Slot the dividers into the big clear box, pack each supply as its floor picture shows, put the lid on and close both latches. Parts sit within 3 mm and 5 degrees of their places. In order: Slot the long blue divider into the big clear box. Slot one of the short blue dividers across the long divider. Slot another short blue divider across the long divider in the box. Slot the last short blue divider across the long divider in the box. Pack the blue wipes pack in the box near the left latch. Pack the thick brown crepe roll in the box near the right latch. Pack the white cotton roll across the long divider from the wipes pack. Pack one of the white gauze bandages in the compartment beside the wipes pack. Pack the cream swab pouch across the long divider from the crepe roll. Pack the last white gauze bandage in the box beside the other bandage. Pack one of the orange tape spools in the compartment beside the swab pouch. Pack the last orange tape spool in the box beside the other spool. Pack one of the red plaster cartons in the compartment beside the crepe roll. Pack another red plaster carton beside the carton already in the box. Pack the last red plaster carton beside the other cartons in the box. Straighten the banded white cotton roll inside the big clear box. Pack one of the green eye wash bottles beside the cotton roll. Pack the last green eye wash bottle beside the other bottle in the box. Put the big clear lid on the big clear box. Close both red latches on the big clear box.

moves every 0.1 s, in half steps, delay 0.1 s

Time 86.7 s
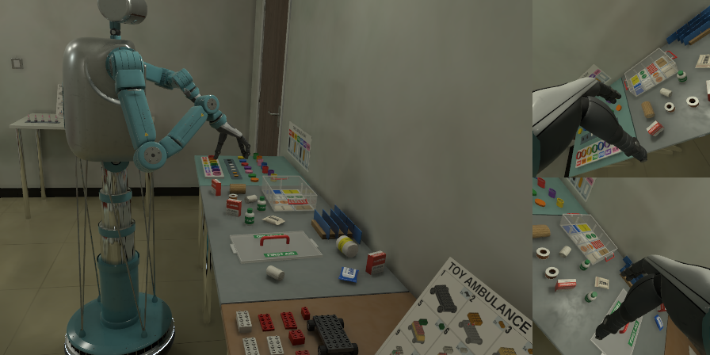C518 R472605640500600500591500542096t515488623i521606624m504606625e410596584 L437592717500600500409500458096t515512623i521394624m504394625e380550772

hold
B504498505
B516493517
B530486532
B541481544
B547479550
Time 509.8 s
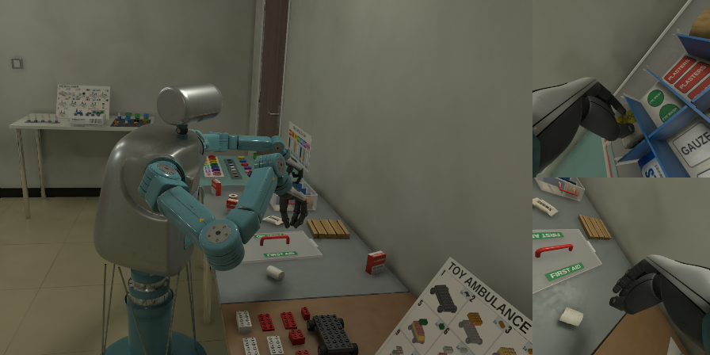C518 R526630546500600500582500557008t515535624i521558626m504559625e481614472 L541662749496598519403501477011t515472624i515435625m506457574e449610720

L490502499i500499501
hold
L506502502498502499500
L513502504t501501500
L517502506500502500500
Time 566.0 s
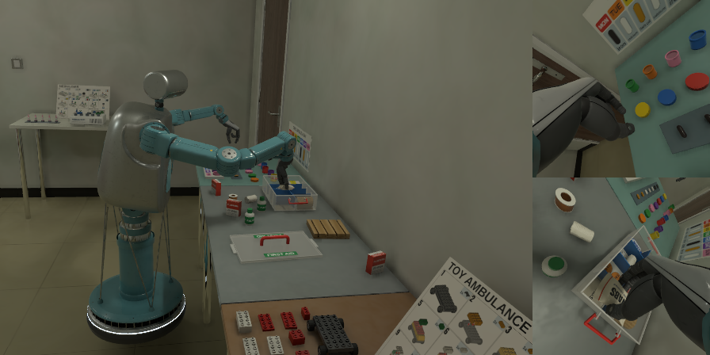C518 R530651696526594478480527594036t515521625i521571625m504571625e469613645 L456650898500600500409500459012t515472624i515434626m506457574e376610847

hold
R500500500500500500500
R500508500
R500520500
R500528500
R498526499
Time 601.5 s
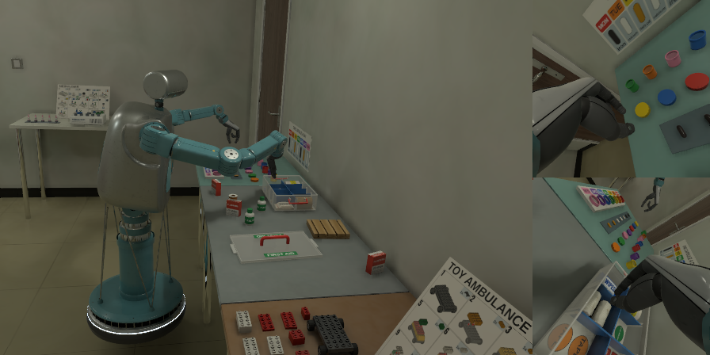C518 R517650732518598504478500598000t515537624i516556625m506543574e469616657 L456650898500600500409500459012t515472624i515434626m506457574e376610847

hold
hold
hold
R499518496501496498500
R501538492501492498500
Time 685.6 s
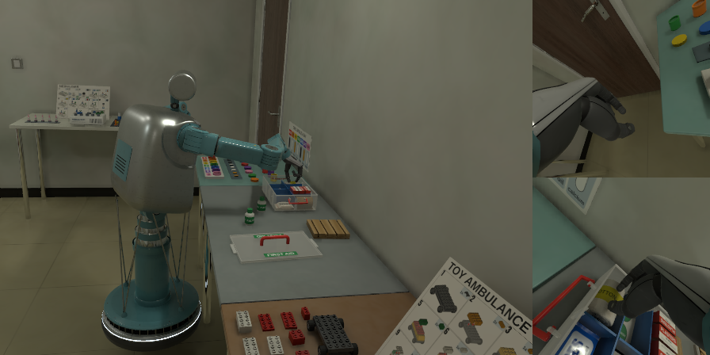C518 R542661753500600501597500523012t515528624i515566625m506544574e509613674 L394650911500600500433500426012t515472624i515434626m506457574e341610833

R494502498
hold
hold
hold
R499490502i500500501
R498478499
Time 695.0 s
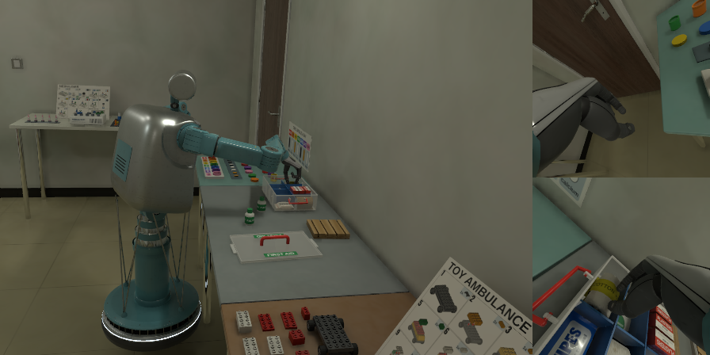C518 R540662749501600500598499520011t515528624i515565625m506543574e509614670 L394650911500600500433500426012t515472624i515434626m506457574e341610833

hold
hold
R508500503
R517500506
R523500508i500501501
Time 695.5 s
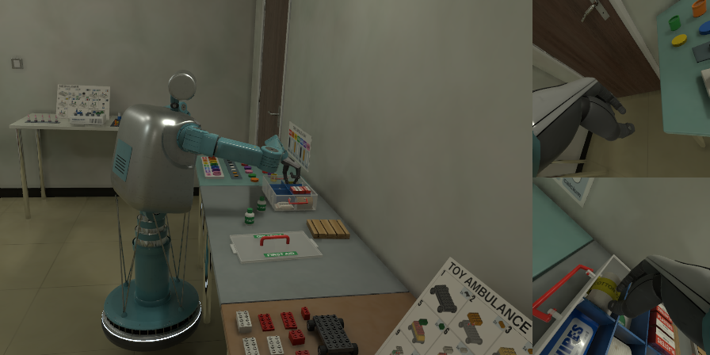C518 R541662749500600500598500520011t515528624i515565625m506543574e509614671 L394650911500600500433500426012t515472624i515434626m506457574e341610833

R521500505
R514500503
R504502501
R492502499500498500500i499501500
R482502498
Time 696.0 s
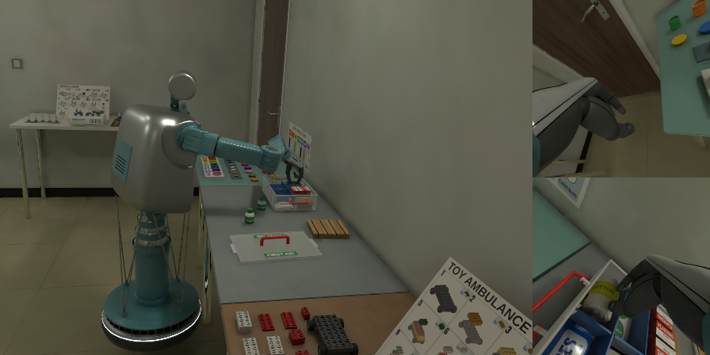C518 R543662750500600500598500521012t515528624i515566626m506543574e509614672 L394650911500600500433500426012t515472624i515434626m506457574e341610833

R478500497e501496490
R480500497e503494492
R486502497
R496502499
R508500503
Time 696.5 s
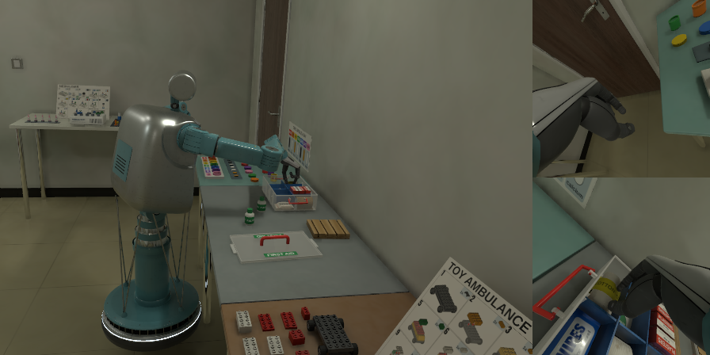C518 R539662749501600500598499521012t515528624i515567626m506543574e509614670 L394650911500600500433500426012t515472624i515434626m506457574e341610833

R515500505i500499500
R519502506
R520502504
R512500502
R504498499
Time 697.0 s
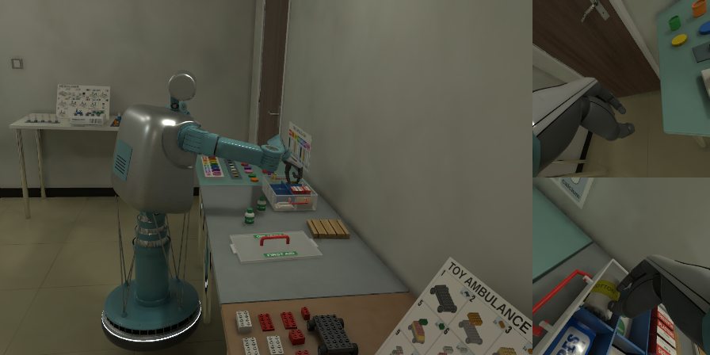C518 R543662750500600500598500521012t515528625i515566626m506543574e509614672 L394650911500600500433500426012t515472624i515434626m506457574e341610833

R502488501i501500499
R500476500
R500460500
R500450500i499501501
R500454500
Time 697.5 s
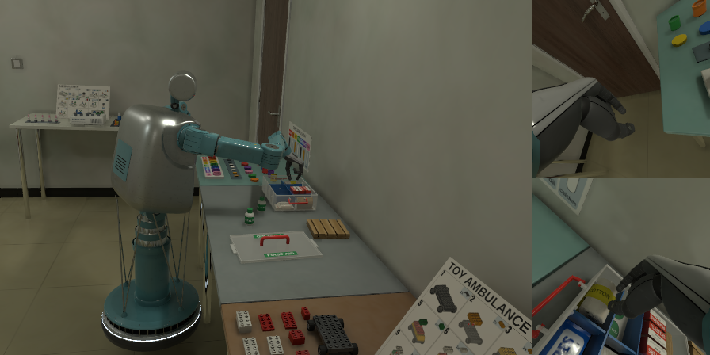C518 R543654750500600500598500521012t515528625i516566625m506543574e510610672 L394650911500600500433500426012t515472624i515434626m506457574e341610833

R500466500
R500484500
R500494500
hold
hold
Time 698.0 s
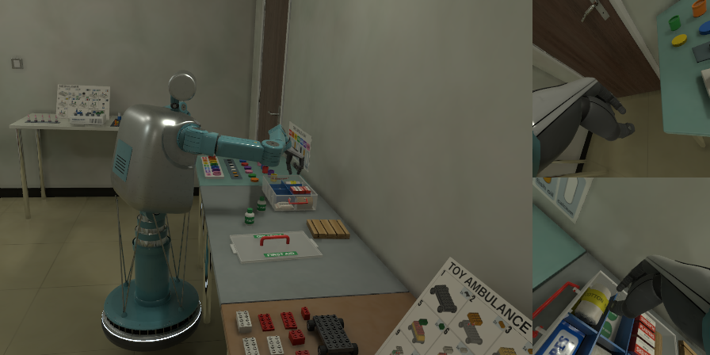C518 R543650750500600500598500521012t515528625i515566626m506543574e510609672 L394650911500600500433500426012t515472624i515434626m506457574e341610833

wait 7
R500502500
R496514507502498501500
R490530511
R493540508e496512505
R497544503
R500536500
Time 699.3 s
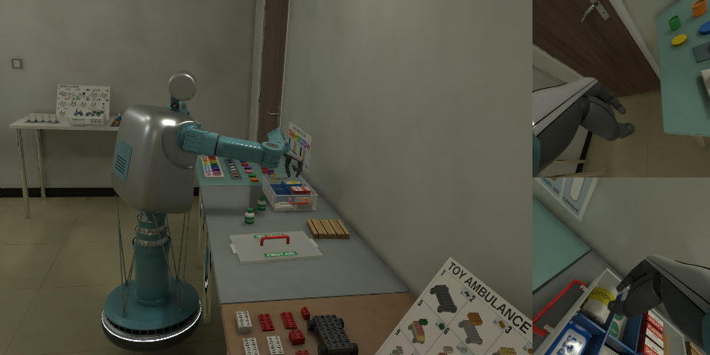C518 R542656752500600501598500522012t515528625i515566626m506543574e509611673 L394650911500600500433500426012t515472624i515434626m506457574e341610833

R499526502
R498512506
R497504508
R499502510
R499502510i500499499
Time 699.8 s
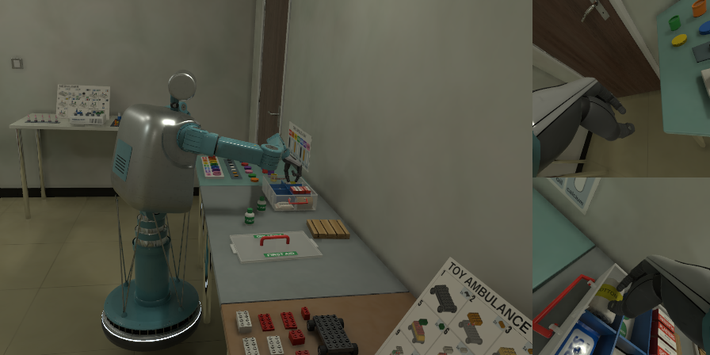C518 R542661754500600501598500522012t515528624i515566626m506543574e509613674 L394650911500600500433500426012t515472624i515434626m506457574e341610833

hold
R499498502
R500492500
R500482500
R500468500
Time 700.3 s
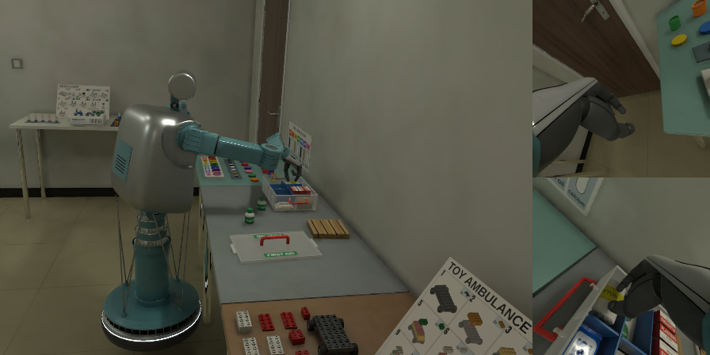C518 R541660754500600501598500522012t515528624i515565625m506543574e509613675 L394650911500600500433500426012t515472624i515434626m506457574e341610833

R500456500
R500456500
R500464500
R500482500
R500494500
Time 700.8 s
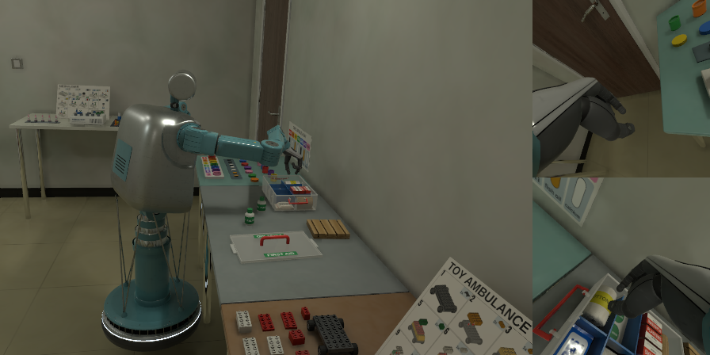C518 R542650754500600501598500522012t515528624i515565625m506543574e509609675 L394650911500600500433500426012t515472624i515434626m506457574e341610833

hold
hold
hold
hold
hold
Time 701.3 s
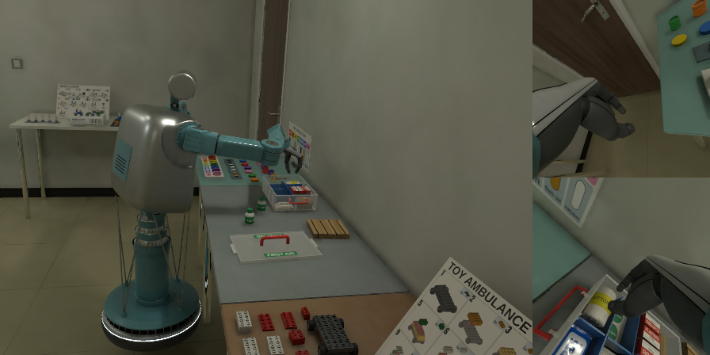C518 R542650754500600501598500522012t515528624i515565625m506543574e509609675 L394650911500600500433500426012t515472624i515434626m506457574e341610833

hold
hold
hold
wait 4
R506516496
R509534492498498499500
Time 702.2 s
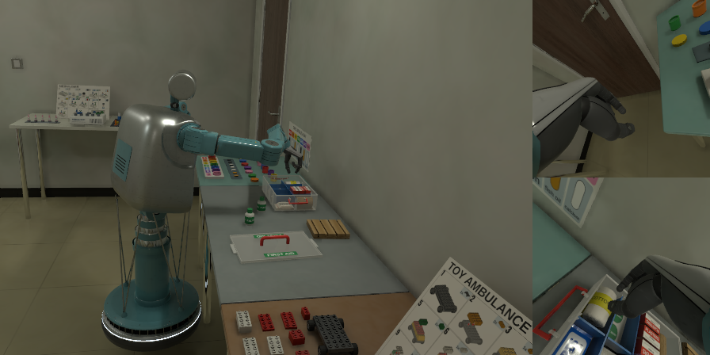C518 R542651754500600501598500522012t515528624i515565625m506543574e509609675 L394650911500600500433500426012t515472624i515434626m506457574e341610833

R506546494e500514494
R503544499e499514496
R502534501e499512497
R500524500
R500514500
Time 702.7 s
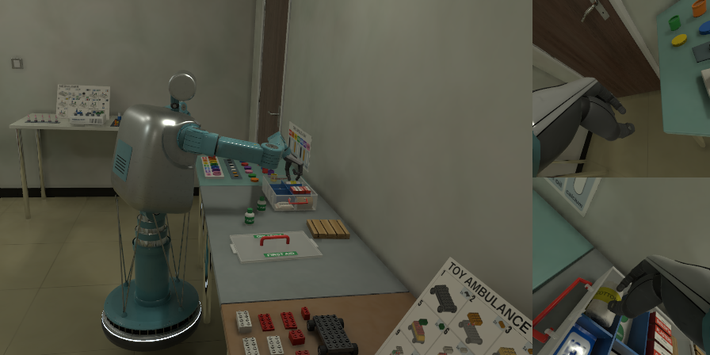C518 R543661753500600500597500523012t515528624i515565625m506543574e509613674 L394650911500600500433500426012t515472624i515434626m506457574e341610833

R498506499
R496502499i500501501
R492502497500502500500
R491502497
R491500497500502500500
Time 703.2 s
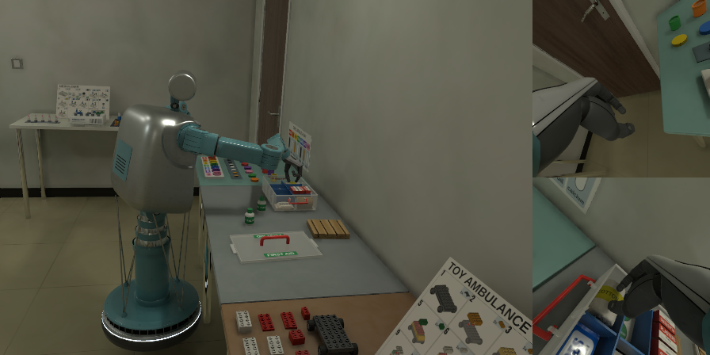C518 R542661753500600500598500522012t515528624i515566626m506543574e509613674 L394650911500600500433500426012t515472624i515434626m506457574e341610833

R494500498
R498500499500502500500
R500490500
R499478502i500499500
R499462502i500499499
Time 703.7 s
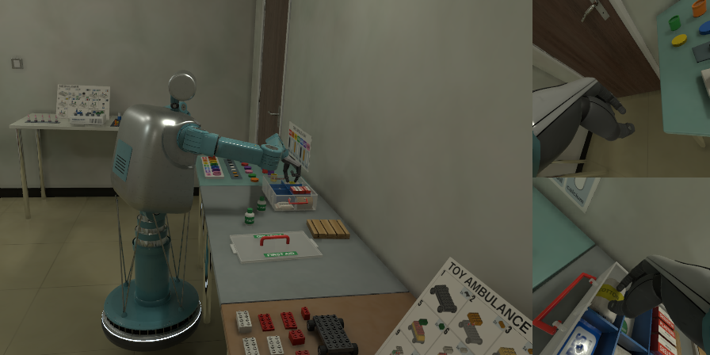C518 R541660753500600500598500521012t515528624i515567626m506543574e509612674 L394650911500600500433500426012t515472624i515434626m506457574e341610833

R500454500
R501458498
R500468500
R500482500
hold
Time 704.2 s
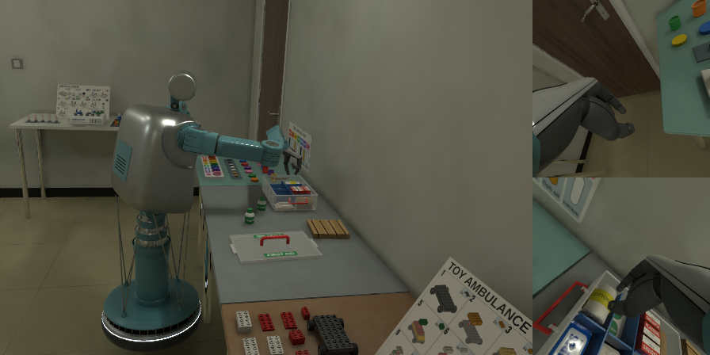C518 R541650753500600500598500521011t515528624i516565625m506543574e510609674 L394650911500600500433500426012t515472624i515434626m506457574e341610833

hold
hold
hold
Rt500496501i500506502m500500504
Rt500484502i500516502m499505522
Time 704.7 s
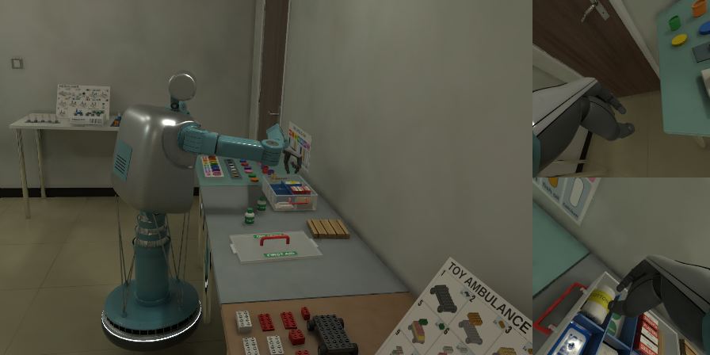C518 R541650753500600500598500521012t515528624i516566625m506543574e510609674 L394650911500600500433500426012t515472624i515434626m506457574e341610833

Rt500474502i502527502m498528544
Rt500466498i504529499m497552544
Ri505521497m499551527
Rt500485497i504513497m500533508
Ri502507498m501516500
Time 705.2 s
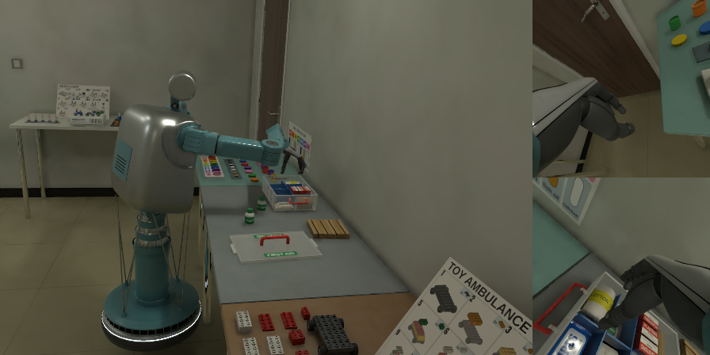C518 R541650753500600500598500521089t515492624i520599626m504594626e510609674 L394650911500600500433500426012t515472624i515434626m506457574e341610833

Rm500510499
Rm500506500
R499500497500498500500t500507501i500497501m500497500
R490500480500490500500t500513501i500491501m500489500
R479500457500482500500t500517501i500488501m500488500
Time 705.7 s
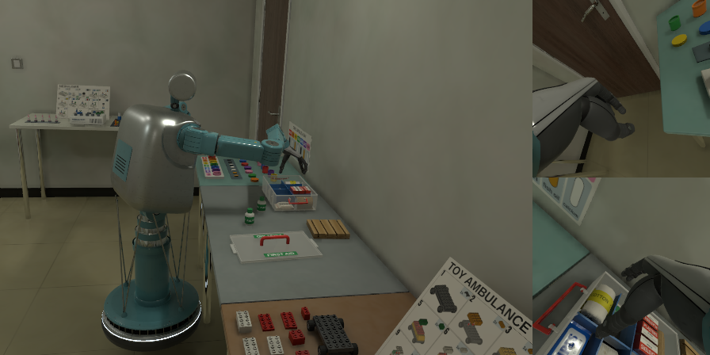C518 R540650751500600500597500524091t515495624i521601626m504600625e510609672 L394650911500600500433500426012t515472624i515434626m506457574e341610833

R470500433500472500500t500514501i500489500m500488500e501496408
R462502418500466500500t500514500i500490499m500488500e495492389
R458502410500462500500t500513500i500489500m500488500
R458502410499462502500t500512500i500488500m500488500
R458500410499462502500t500509500i500488500m500488500
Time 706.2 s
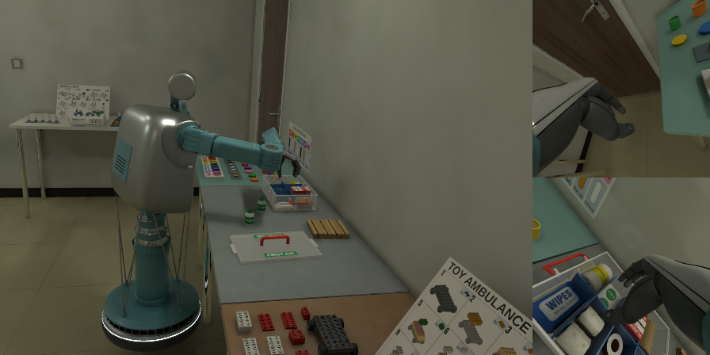C518 R530650730501600500586499552051t515516624i521583625m504581625e507608643 L394650911500600500433500426012t515472624i515434626m506457574e341610833

R456500410499462502500t500502500i500490500m500495500
R458500410499460502500t500502500i500495500m500495500
R458502410499460502500t500499500i500499500m500499500
R458500410500462500500t500503500i500499500m500498500
R458500410500462500500t500499500
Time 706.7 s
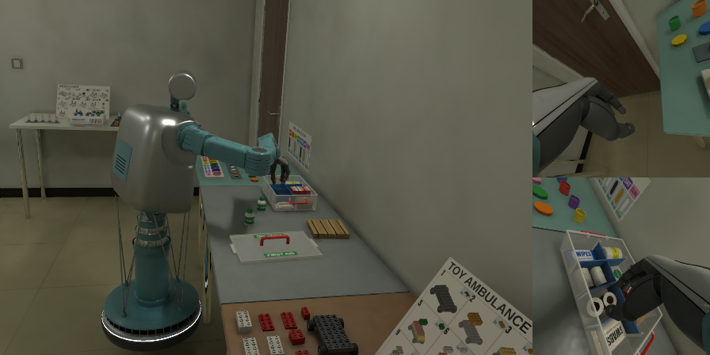C518 R520650709501600501565499576039t515520625i521574625m504574625e492602614 L394650911500600500433500426012t515472624i515434626m506457574e341610833

R460500411499462502500t500504500i500497500m500498500
R460502411499462502500t500501500i500499500m500499500
R460502411499462502500e408470440
R458502410497462501500
R458500410497462501500
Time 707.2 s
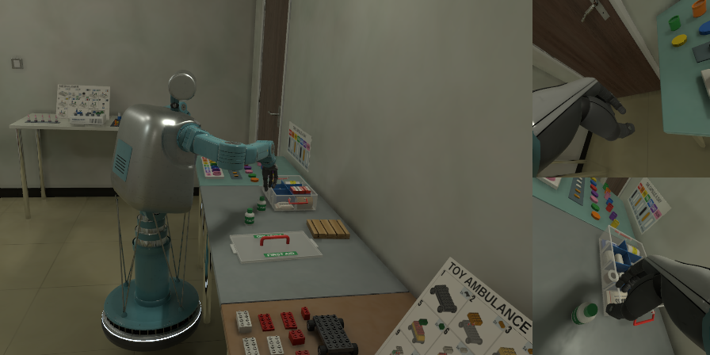C518 R509650685501600501535499594035t515522625i521572625m504572625e468593596 L394650911500600500433500426012t515472624i515434626m506457574e341610833

R459502408499462502500
R460502411500460500500e420496475
R460500411500460500500e428506482
R460500411499460502500e437508487
R460502413497462501500e444506492
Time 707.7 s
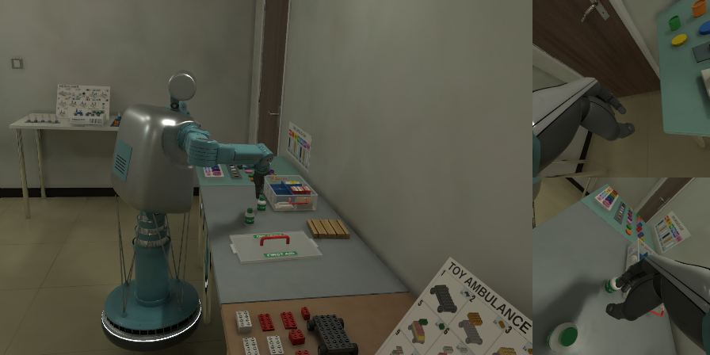C518 R498650661501600501500499600035t515522625i521572625m504572625e446591590 L394650911500600500433500426012t515472624i515434626m506457574e341610833

R467502430497470501500
R477502448497478501500
R489502471497486501500
hold
R501500498499500502500
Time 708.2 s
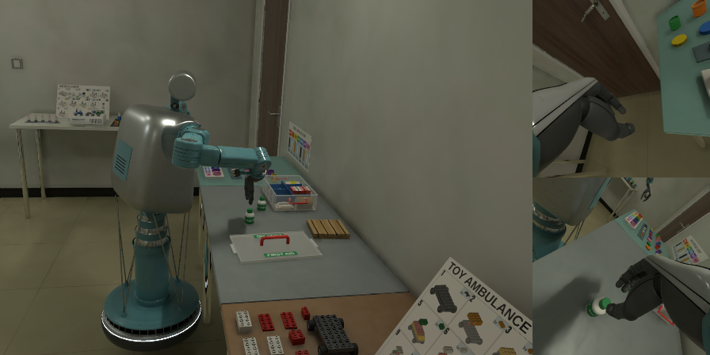C518 R492651647501600501479499598035t515522625i521572625m504572625e439592589 L394650911500600500433500426012t515472624i515434626m506457574e341610833

hold
R500502500
R502518501
R504534501
R504540501
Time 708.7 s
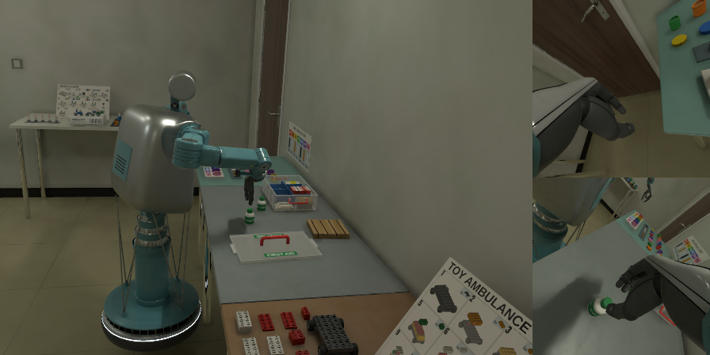C518 R492653647500600501480499598035t515522625i521572625m504572625e441592589 L394650911500600500433500426012t515472624i515434626m506457574e341610833

R499538502
R500532500
R500524500
R500514500
hold
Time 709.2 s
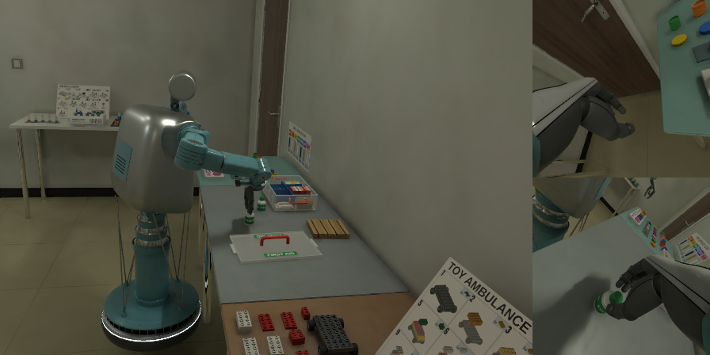C518 R492662647500600501480499598035t515522625i521572625m504572625e443593589 L394650911500600500433500426012t515472624i515434626m506457574e341610833

hold
hold
Rt500505500i500495500m500495500
hold
Rt500505500i500495500m500495500
Rt500505500i500495500m500495500
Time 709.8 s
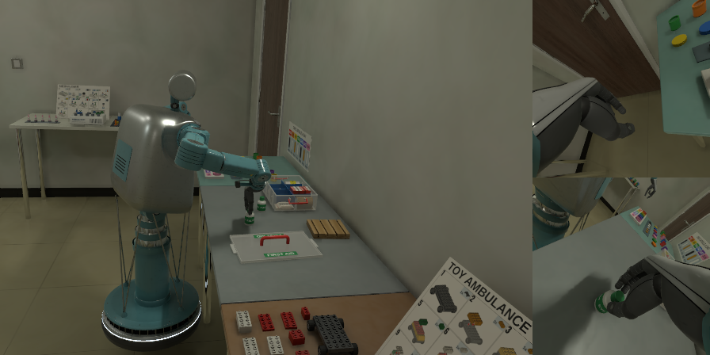C518 R492662647500600501480500598026t516526625i521567625m504568625e443593589 L394650911500600500433500426012t515472624i515434626m506457574e341610833

Rt500505500i500495500m500495500
Rt500505500i500495500m500495500
Rt500505500i500495500m500495500
Rt499500500m500497500
Rt500505498i500497499m500499499
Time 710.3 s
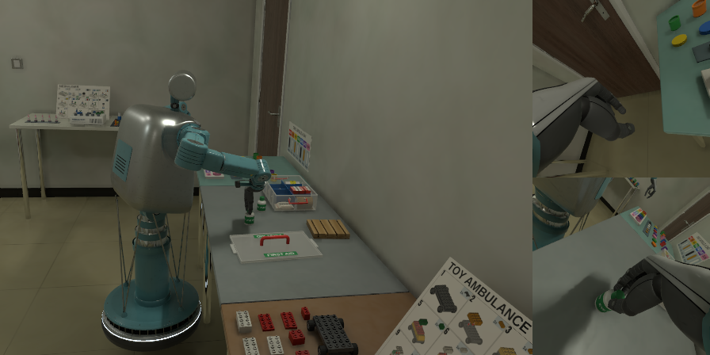C518 R492662647500600501480500598017t516530625i521562626m504562626e443593589 L394650911500600500433500426012t515472624i515434626m506457574e341610833

Rt500511497i500495498m500498499
Rt501515495i500493497m500497498
Rm500496498
R500492500t501511497m500495498
R502476501t501508498i500494498
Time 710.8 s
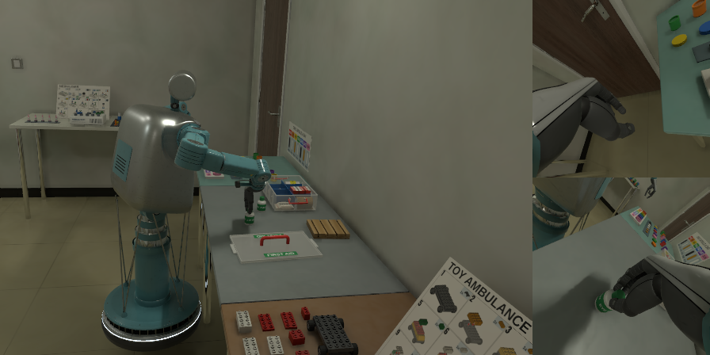C518 R492661647500600501480500598014t515532624i521561625m504562625e443593589 L394650911500600500433500426012t515472624i515434626m506457574e341610833

R506458508
R513438523m500496499
R526432542t501511497i499494498
R539438561t501512496i499493498m501496498
R549450573t501513496i499492498m501495498
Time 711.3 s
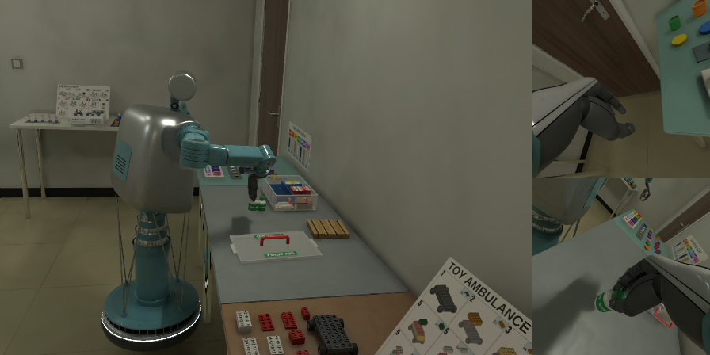C518 R499645658500600500479500598014t516532624i521561625m504562625e449592590 L394650911500600500433500426012t515472624i515434626m506457574e341610833

R553460581
R554470584500500500500
R556478586
R557484589
R557488589
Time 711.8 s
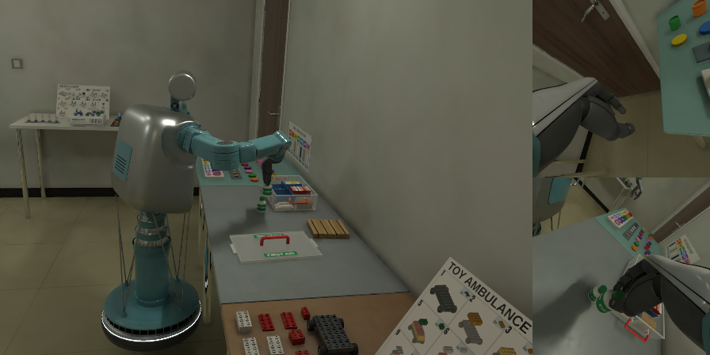C518 R512639678500600500479500598014t516532624i521561625m504562625e476595600 L394650911500600500433500426012t515472624i515434626m506457574e341610833

R557490589
R555492588
R557496589e572514575
R557498589e564508578
R557498589
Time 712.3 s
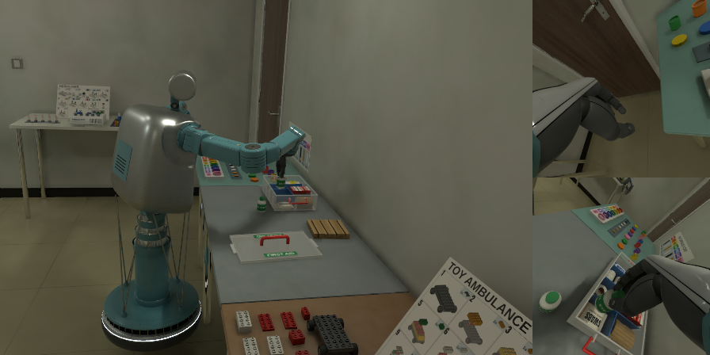C518 R527637702500600500479500598014t516532624i521561625m504562625e497600620 L394650911500600500433500426012t515472624i515434626m506457574e341610833

R557502589
R557504589
R557504587
R556506586
R554508584e525494603
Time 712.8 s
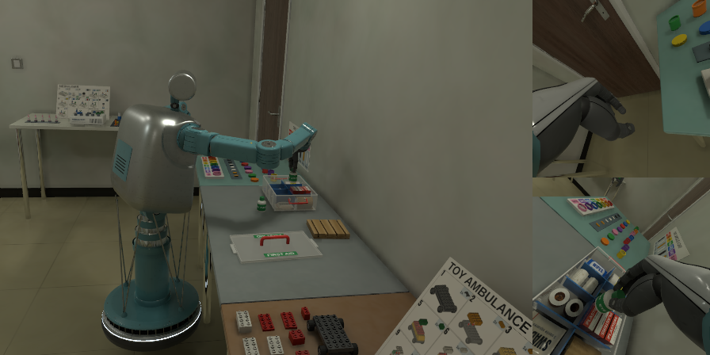C518 R542638726499600500479500598014t516532624i521561625m504562625e509602647 L394650911500600500433500426012t515472624i515434626m506457574e341610833

R547506573
R537504553
R523504531
R511502512
Rt501510497i499493497
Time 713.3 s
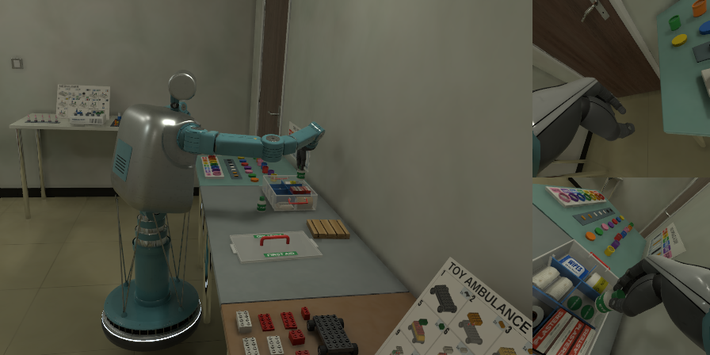C518 R550639738500600500479500598014t516532624i521561625m504562625e511601664 L394650911500600500433500426012t515472624i515434626m506457574e341610833

Rt501508498i499494498m500496498
hold
R503506499
R503520497502500501500t501509498
R504532495
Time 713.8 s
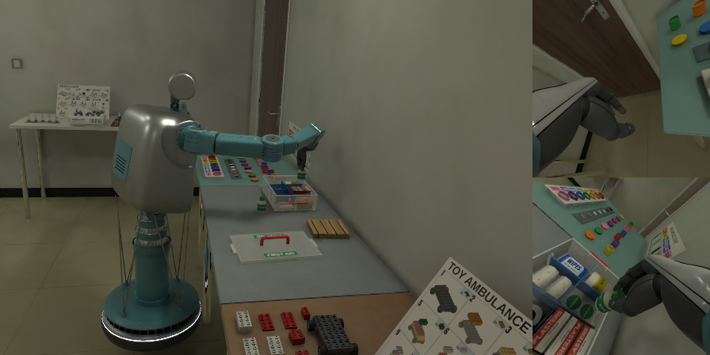C518 R550641738500600501479499598015t516531624i521561625m504562625e511602663 L394650911500600500433500426012t515472624i515434626m506457574e341610833

R501540496
R501544498
R500544500
R500542500
R500542500
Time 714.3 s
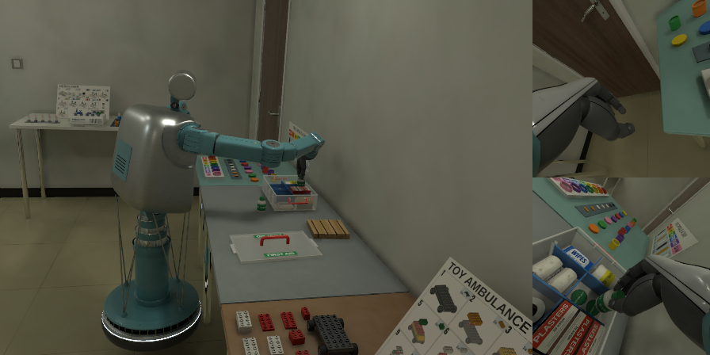C518 R550653737500600501479499598015t516531624i521561625m504562625e510608663 L394650911500600500433500426012t515472624i515434626m506457574e341610833

R500540500
R500534500
R500526500
R500520500
R500514500e501500498
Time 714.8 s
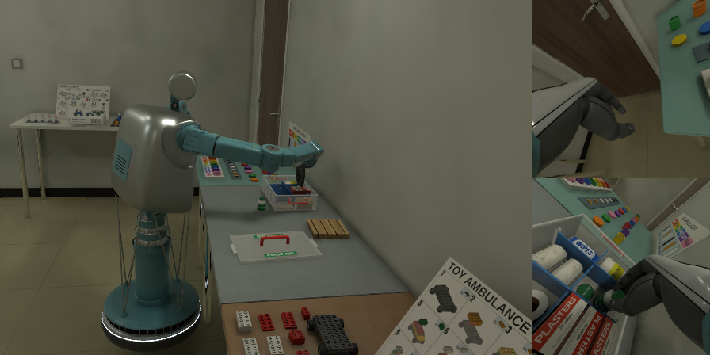C518 R551661737500600501479499598015t516531624i521561625m504562625e510612663 L394650911500600500433500426012t515472624i515434626m506457574e341610833

hold
Rt501510497
Rt501512497i500493498
Rt501513496m500496499
Rt501513496i500492497
R500502500m500495498
R498500499
R496500499i499492498
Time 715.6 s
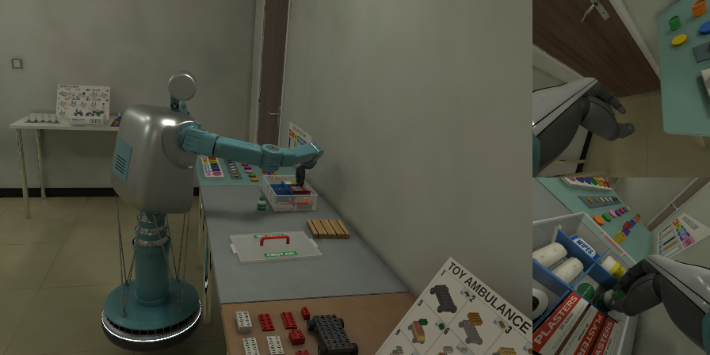C518 R551661737500600501479499598014t516532624i521560625m504562625e510611663 L394650911500600500433500426012t515472624i515434626m506457574e341610833

R496502499t501511497i499494498m501496499
R496504499t500509498i499495499
Ri500494498
R501504498t500511497i500493498
Rt501513496m500495498
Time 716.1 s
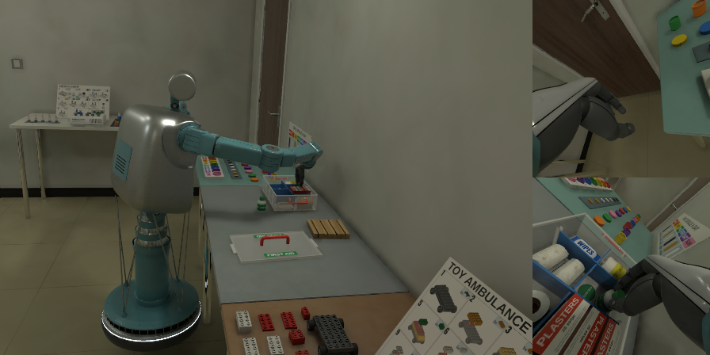C518 R550661737500600501479499598014t516532624i521561625m504562625e510611662 L394650911500600500433500426012t515472624i515434626m506457574e341610833

Ri499492498
hold
R500500500
Ri500492497
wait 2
Rt500508498i499495499m500497499
Rt500502500i500499500m500499500
Rt500499500i500501500m500501500
Rt500499500i500501500m500502500
Rt500498500i500502500m500502500
Rt500498500i500503500m500503500
Rt500497500i500504500m500503500
